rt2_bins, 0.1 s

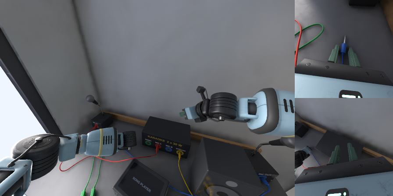R 601 -192 1052, 70 22 -68, 32 -95 3, 24. L 614 192 796, 43 49 -75, 75 -66 0, 30. Base. Camera 193 0 1364, 88 0 -48, 0 -100 0

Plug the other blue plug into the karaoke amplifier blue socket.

0 128 128 128 128 128 128 198 128 128 128 128 128 128 248 128 128 128
